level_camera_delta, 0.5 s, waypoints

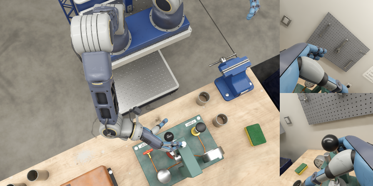R 105 893 138, 83 40 38, 45 -8 -89, 81, tips 13 -8 104, 18 87 105, 3 86 105, -11 88 102. L 282 632 480, -63 -1 -77, -77 0 63, 81, tips 13 10 103, 18 -89 104, 3 -89 105, -11 -90 102. Camera 1222, -1 95 30, 100 1 0

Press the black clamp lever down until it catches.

R472577568496507506499t500500500i500500500m500500500r500498500 L500500500
